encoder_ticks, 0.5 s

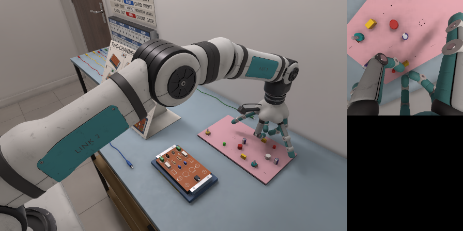R joints 4 67 47 0 66 -3, 786 -49 844, 0 0 -100, 100 -1 0, 16, tips 0 -16 132, 112 -36 129, 9 13 132, -10 13 132, -113 -37 129. Torso joints 653. Base. Camera 195 -317 1403, 47 64 -61, 77 -63 -7
2092,2806,2584,2046,2802,2015,16,0,-16,132,112,-36,129,9,13,132,-10,13,132,-113,-37,129,653,0,0,2048

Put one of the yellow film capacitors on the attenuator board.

2091,2820,2578,2046,2792,2015,16,0,-16,133,112,-36,129,9,13,133,-10,13,132,-113,-36,130,653,0,0,2048
